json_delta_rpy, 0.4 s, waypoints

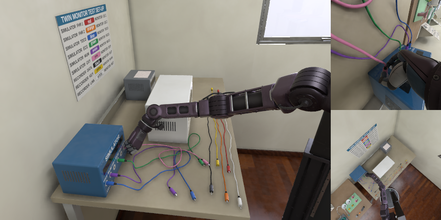R 249 -740 48, 22 -74 -63, 80 51 -31, 3, tips 16 28 90, 16 49 92, 5 38 53, -9 36 47, -18 35 43. Base. Camera 739 -121 666, -67 -55 -49, -61 79 -4

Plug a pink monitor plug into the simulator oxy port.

{"arm": {"position": {"x": 2.2, "y": -6.8, "z": 1.3}, "rotation": {"roll": -2.0, "pitch": 2.8, "yaw": -0.3}, "grip": 0.00, "thumb": {"thumb_x": 0.8, "thumb_y": 19.8, "thumb_z": -12.0}, "index": {"index_x": 3.8, "index_y": -18.2, "index_z": -13.0}, "middle": {"middle_x": 0.0, "middle_y": 0.0, "middle_z": -0.1}, "ring": {"ring_x": -0.4, "ring_y": -0.6, "ring_z": 0.3}, "little": {"little_x": 0.6, "little_y": -0.8, "little_z": -0.1}}, "base": {"forward": -0.1, "left": -0.1, "turn_left": 0.0}}
